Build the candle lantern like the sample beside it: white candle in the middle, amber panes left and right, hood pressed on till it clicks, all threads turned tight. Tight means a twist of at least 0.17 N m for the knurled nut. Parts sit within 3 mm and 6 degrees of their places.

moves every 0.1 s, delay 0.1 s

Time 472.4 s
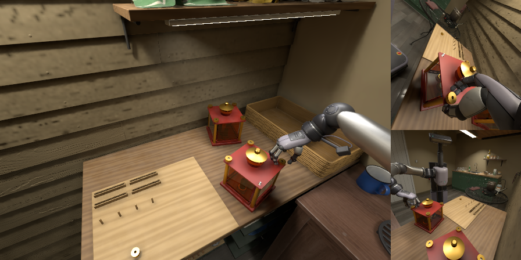C537 R571608350501600500400501495029t512518605i520560606m506560605r491534555e587562281

Rt500505500i500493500m500495500
R500499498t500505500i500493499m500495500
R501499498500509500500t500500499i500493500m500495500
R500499499500530499500t501499500i499498500m500495500e525500474
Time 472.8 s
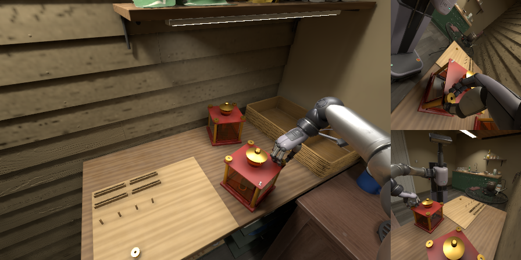C537 R571608350500600500402500479019t512522605i521553606m506554605r491534555e584562285

R500499499500552499500t501505499i499497499m500499499
R500499499501565499500t502511498i498496498m499498499r500500498
R500499499501570500500t502516496i499493497m499495497
R499499500502570500500t501512497m499493497r500500497
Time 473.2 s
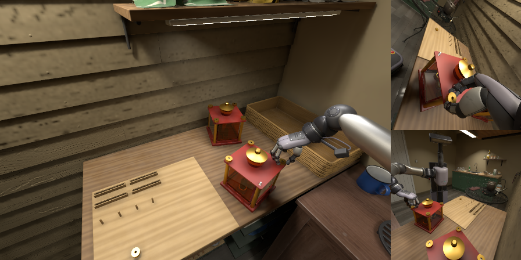C537 R571609350502600499406502534017t513524604i520553606m505555606r491534554e593562274

R498498501502568501500i499492497m500492496
R498498500502565501500r500500498
R499498500502562501500r500500498
R499498500502560500500i498493498r500500498
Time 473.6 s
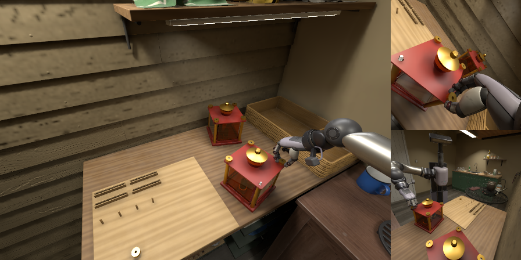C537 R571609350501600498457502590016t513525604i521552605m505554605r491534552e600559260

R499498500502559500500
R500498500502561499500r500501498
R500498500501565499500
R500498500501568499500
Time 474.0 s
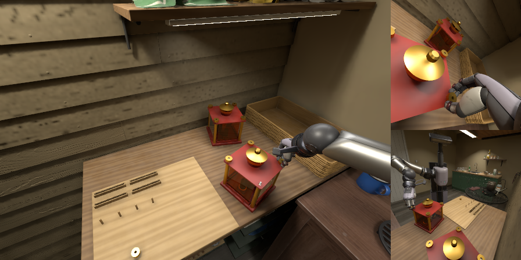C537 R571609350500600498524502597016t512525604i520552605m506554605r491535550e596550259

R500498499501570499500t500510497r500501498
R500498499501571499500
R500498499501571499500t500509497i499493498m499493498
R499498498501561499500t500511497e459498537
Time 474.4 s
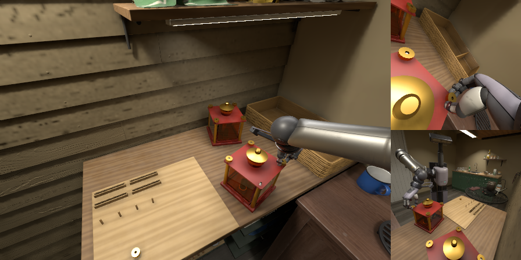C537 R571609350499600499592501540016t512524604i520551605m505553605r491536547e578537275

R498498497501539499500
R498498497t500512497
hold
hold
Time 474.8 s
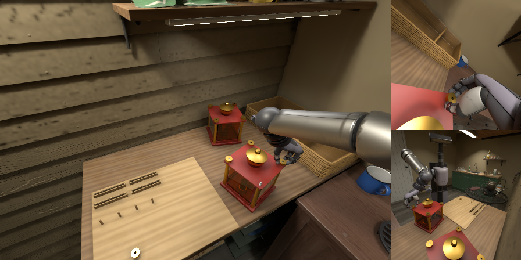C538 R571609350500600500600501507016t512524604i521551605m505554605r491536547e571538281

hold
R499498498500500500500
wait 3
R499498498500499500500t500507498i499496499m500496498
R499498498500494500500t500502500i500499500m500499500
R499498498500475500500t500499500i500501500m500501500
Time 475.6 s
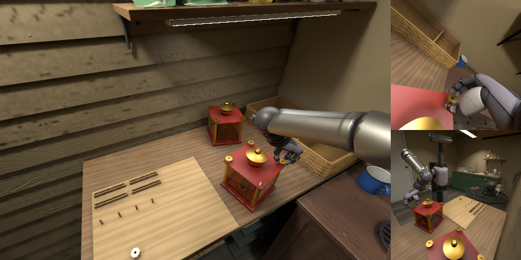C537 R571609350500600500600500506016t512524604i521552605m505554605r491536547e571538281

R499498498500454501500t500498500i500502500m500502500e531498471
R499499498500437501500t500497500i500503500m500504500
R499499498500431501500t499495500i500507500m500505500r500500501e550514457
R498500499500429500500t500495500i499508499m500505500r500499504
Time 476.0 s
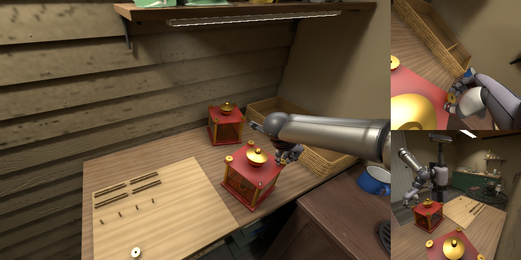C537 R571608350499600499589501546021t512521605i521555606m505556606r491536547e579537274

R497499500500430500500t500497500i499505500
R498499500501433500500r500499505e539536468
R498499499501437500500r500499504
R499499499501439500500r500499504
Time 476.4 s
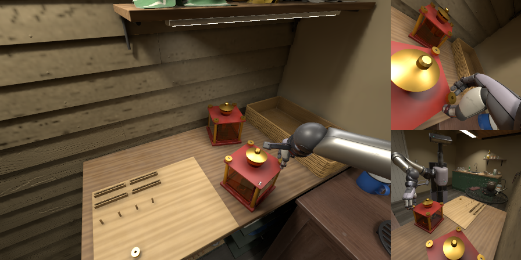C537 R571609350500600498528502596031t512517605i520561606m505561606r491535551e593545261

R500499500501440500500e516537497
R500499500501440500500
R500499500501439500500
R499499500501436500500
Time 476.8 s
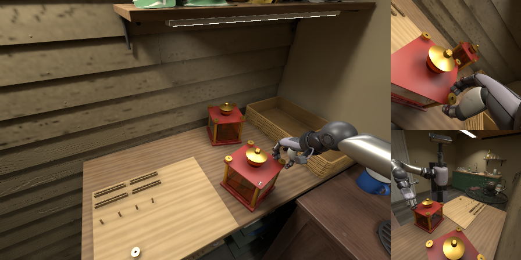C537 R571609350500600499460501592031t512517605i520561606m505561606r491534555e600557259

R498499500500433501500
R498499500500430501500
R497498500500429502500
R497498500501433502500t501505500i500494500m500495500
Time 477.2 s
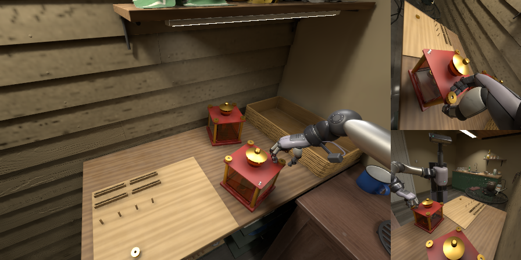C537 R571609350502600499408502540031t512517605i520561606m505561606r491534555e595560271

R497498499501452502500i500493500m500494500
Rt500505500i500493500m500494500
R500499498500492500500t500505500i500493500m500494500
R500499498500503499500t499500500i500493500m500494500
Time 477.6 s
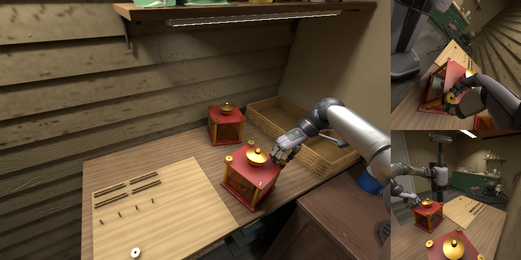C537 R571609350500600500402500479021t513521605i520554606m505555606r491534555e583562285

R499499499500521499500t500499500m500494500e518499482
R500499499500540499500t501505499i499496499m500498499
R501499499501554499500t501512497i499496498m500498498r500500498
R501499499501560500500t502516496i499494497m500496497
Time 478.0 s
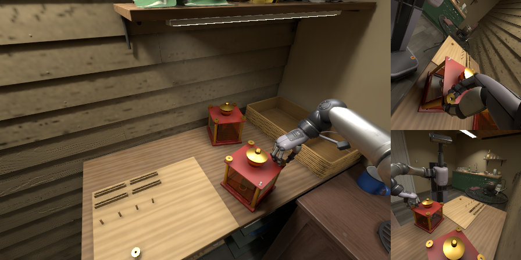C537 R571609350501600500400501497018t512520605i520551606m505552606r491534555e588562281

R499499500501562500500i499492497m500493496r500500497
R499499500501562500500t502511497m500491496
R499499500501562500500r500500498e516495464
R499499500501561500500i498492497r500500498
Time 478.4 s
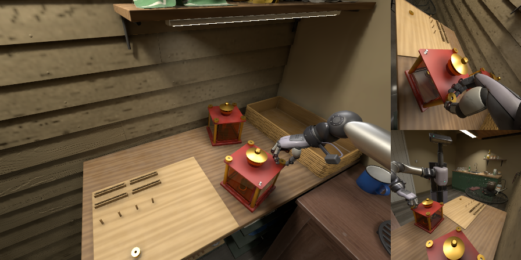C537 R571609350502600499422502562016t513524604i521551606m505554605r491534552e598559265

R499499500502560501500r500500498
R499498499502559500500
R499498499502560500500r500501498e485468502
R499498499501559500500
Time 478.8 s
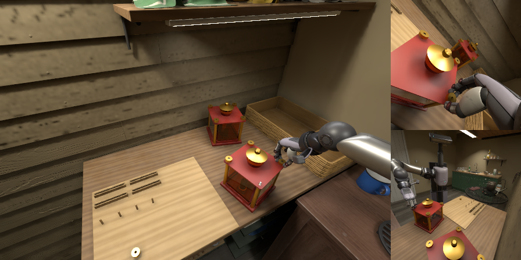C537 R571609350501600498487502599016t513524604i521551605m506554605r491534550e597551258

R500498499502546500500
R500498499502527499500r500501498
hold
hold
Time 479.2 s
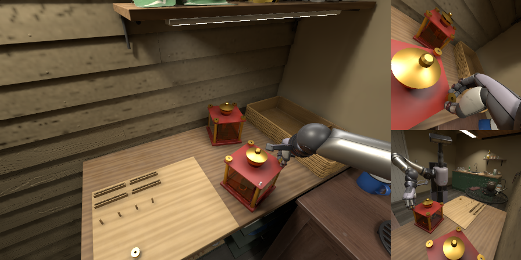C537 R571609350500600499534501594016t512524604i521551605m506554605r491535548e593544261

hold
hold
Rt501507498i499496498m500495498
R499498499500496500500t500501500i500499500m500499500
R499499499499479500500t500499500i500501500m500501500
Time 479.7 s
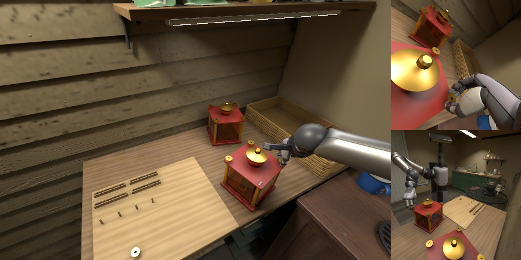C537 R571609350501600500536500593016t513524604i521551605m506553605r491535547e592544262

R499499499499460501500t500498500i500502500m500503500e521526486
R499499499500447501500t500496500i500503500m500504500
R500499499501442501500t500494500i500508500m500506500r500500501e521540492
R499499499501441500500i499509500r500499504
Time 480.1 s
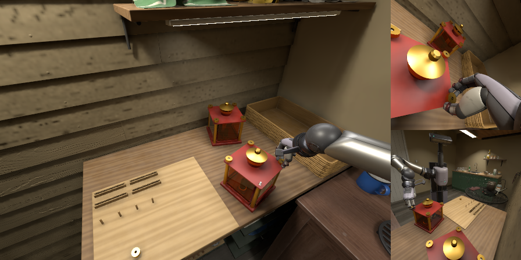C537 R571609350500600498501502600022t513521604i521554606m506557606r491535547e597550259

R499499499501440500500t500498500i499506499r500498505
R499499500501439500500r500498505
R499499500501438501500i499500500r500500504
R498498500501437501500r500500503
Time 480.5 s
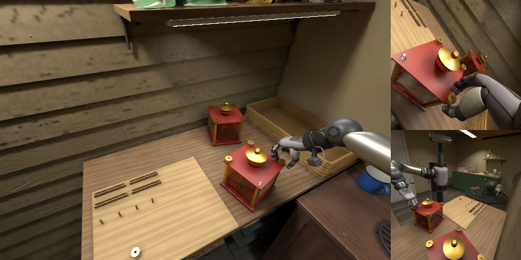C537 R571609350501600499438502579032t513517604i520562605m506561606r491534552e599559261

R498498500501437501500t500502500m500497499
R497498500501451501500t500510500i500491500m500494500
R497499500501471501500i500489500
Rt500504500i500494500m500495500
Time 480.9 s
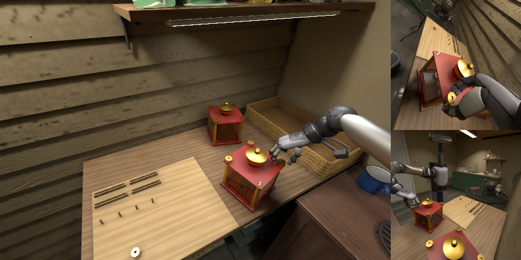C537 R571609350501600500402501521027t513520604i520560606m506559605r491534555e592560275

R499499498500499500500t500501500i500498500
R499499499500516499500t500508498i500497499m499497499e511502486
R499499499500537499500t501517494i499493497m499494497r500500498
R499499499500555499500t502524491i499489496m499491495
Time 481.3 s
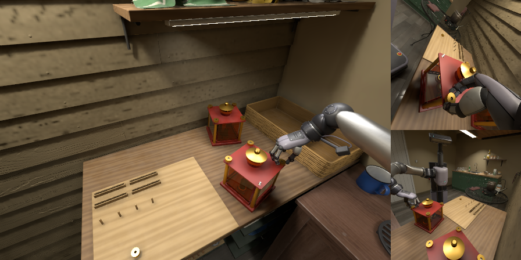C537 R571609350500600500401500515019t513522605i520553606m505554605r491534555e591561276

R499499499501563500500t502521492i498491496m500491496r500500497
R498499500501564500500t502514496i499493498m500493497
R498498501501562501500t503515495i498492497m500491497r500500498
R498498501501560501500t504513496i499493498m500493497r500500498
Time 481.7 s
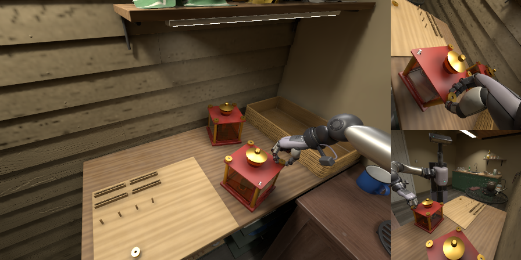C537 R571609350502600499431502573016t511525604i520553605m505555605r491534552e599559263

R498498501501559501500r500500498
R499498500501558500500m499492497r500501498e483463501
R500498500501555500500i498495499r500501498
R500498500501552499500t506515495i498494498m499490496r500501498
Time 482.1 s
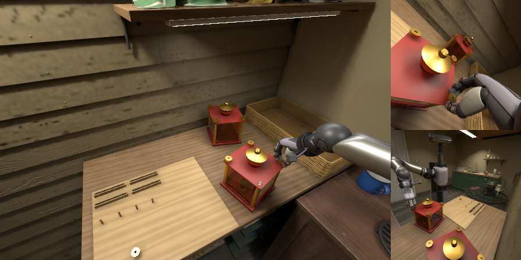C537 R570609350500600498500502600016t510525604i520551605m505555605r491534549e595547259

R500498500501550499500t507517495i498493498m500489496e471470520
R500498500501545499500t508519493i498491497m500488495r500501499
R501498500501531500500r500501499
Rr500501499
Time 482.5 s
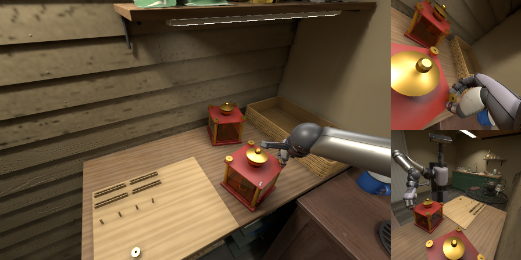C537 R571609350500600499552501585015t509526604i521551605m506555605r491535548e587538265

Rt510520493
hold
R500499499500500500500
Rt512520492
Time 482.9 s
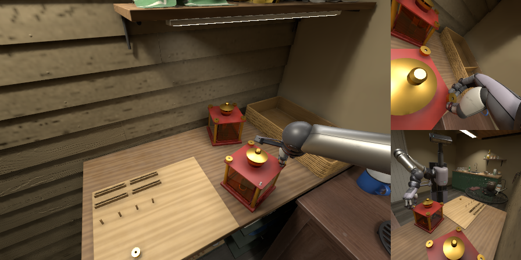C537 R571609350500600499559500581015t509525604i521551605m506555605r491536547e586538266

hold
hold
hold
R500499499500487500500
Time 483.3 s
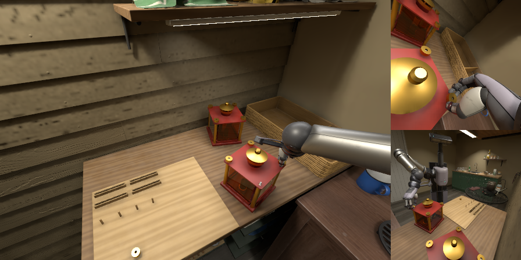C537 R571609350500600500558500581015t510526603i521551605m506555605r491536547e586538266

R500499499500475500500t509515495i498494497m499491496
R500498499500471501500t503505499i499498499m500497499
R500498499500477501500t498499500i500501500m500501500
R499498500500485500500t497498500i500501500m501503500
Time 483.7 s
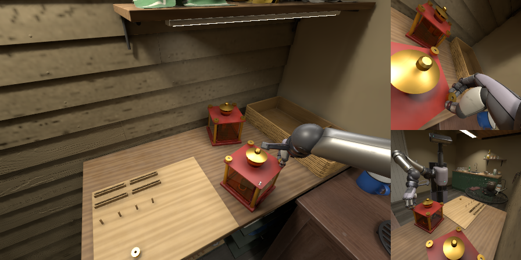C537 R570609350500600500534500594017t512524604i521552605m505555605r491536547e590541262

R498498500500491500500t498497500i500502500m500504500
R499498500500495500500t499496500i500503500m500504500
R499498499t501494500i500508500m500504500r500499504
Rt502495500i499507500r500498505
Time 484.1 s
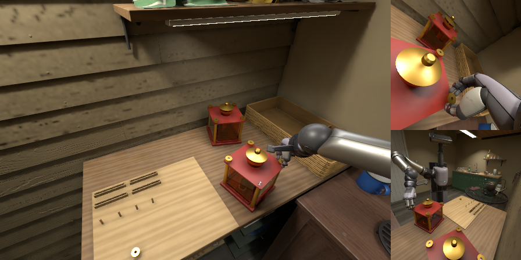C537 R571608350500600500526500597024t510521604i521555605m505560605r491536547e592542261

Rr500498506
Rr500499505
hold
hold
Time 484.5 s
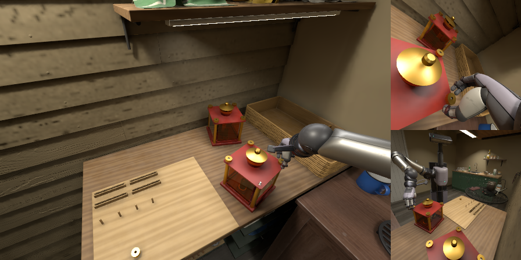C537 R570608350500600499526500597032t512517604i520561605m506561605r491534554e592542261

hold
R499500501r500500501
hold
hold
hold
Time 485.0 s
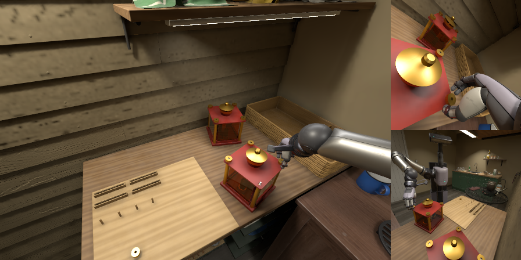C537 R570608351500600499526500597032t512517604i520561605m506561605r491534556e592542261

hold
R499493499
R497484498500499500500t501498500i500502500m500502500e502500495
R489471493500497500500e502496490
R479461487500493500500e502494486
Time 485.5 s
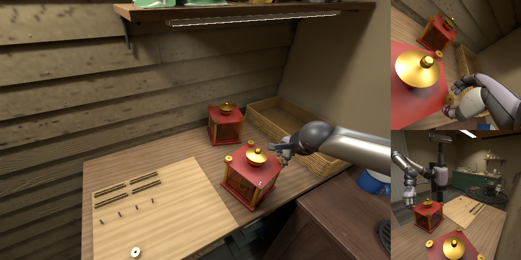C537 R570604350500600499525500597035t512516604i520563605m506563605r491534556e592542260

R466458480500488500500e502492484
R455460476500484500500e505500488
R447472478500480500500e507509497
R444484483500477500500e506515508
